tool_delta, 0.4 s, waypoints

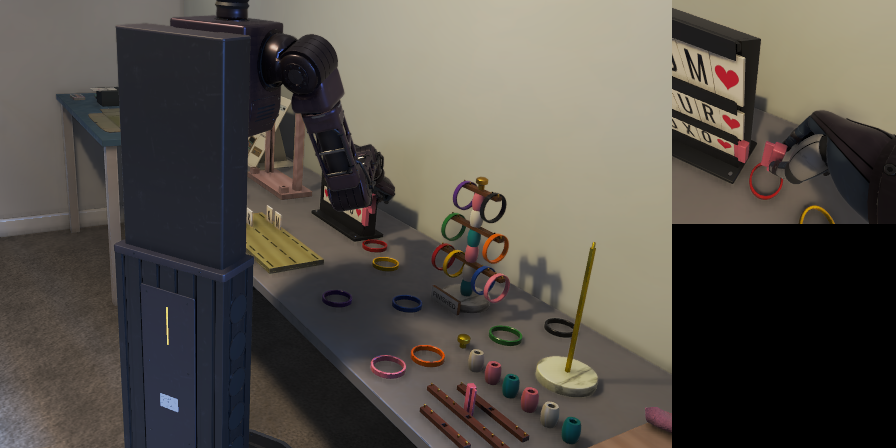R 146 609 1835, -20 91 37, 88 1 47, 4, tips 13 27 105, 13 48 106, 5 38 53, -8 35 47, -18 35 43. Base. Camera 738, 2 35 94, 100 -6 0

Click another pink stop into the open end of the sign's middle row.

R531517506497500505497t500509498i501491497m500500500r500499501l500500500 B500500500
